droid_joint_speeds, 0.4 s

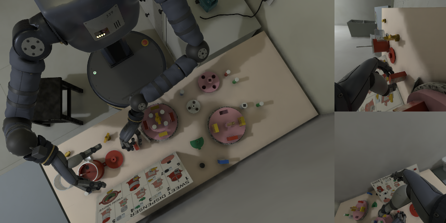R joints 38 47 3 125 65 -90 88, 517 -247 411, 30 79 -54, 87 -45 -18, 96, tips 15 -12 123, 21 106 124, 4 106 125, -13 107 122, -28 104 102. L joints 50 9 -88 93 7 -44 -7, 496 -160 51, 74 -5 -67, 8 100 0, 25, tips 15 -27 124, 24 -66 125, 6 -67 125, -10 -40 66, -22 -39 59. Torso joints 635. Camera 571 -38 1201, -11 7 -99, 53 85 0

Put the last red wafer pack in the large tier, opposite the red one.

[0.00, 0.00, 0.00, 0.00, 0.00, 0.00, 0.00, 0.00, 0.000, 0.000, 0.000, 0.000, 0.000, 0.000, 0.000, 0.000, 0.000, 0.000, 0.000, 0.000, 0.000, 0.000, 0.000, -0.01, 0.00, 0.00, -0.02, -0.01, 0.02, 0.00, 1.00, 0.003, -0.026, -0.007, -0.002, 0.012, -0.004, 0.000, 0.011, -0.004, 0.000, 0.000, -0.006, 0.002, 0.000, -0.004, 0.000]
